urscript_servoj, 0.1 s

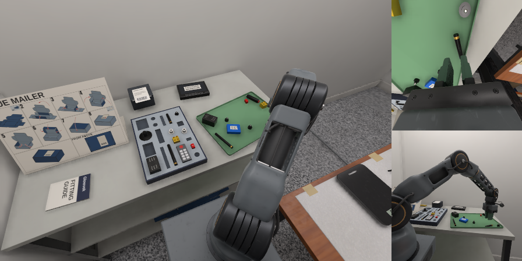R joints 50 45 76 0 59 12, 417 -423 76, 0 1 -100, -88 -47 0, 19. Torso joints 469. Base. Head -21 50. Camera 11 138 672, 60 -23 -77, -36 -93 0
servoj([0.8718, 0.7922, 1.3204, 0.0053, 1.0369, 0.2031])
rq_move(203)
set_torso([0.469])
set_base([0.000, 0.000, 0.0000])
set_head([-0.3720, 0.8777])

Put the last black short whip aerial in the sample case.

servoj([0.8815, 0.8260, 1.2820, 0.0008, 1.0375, 0.1963])
set_base([0.000, 0.000, -0.0003])
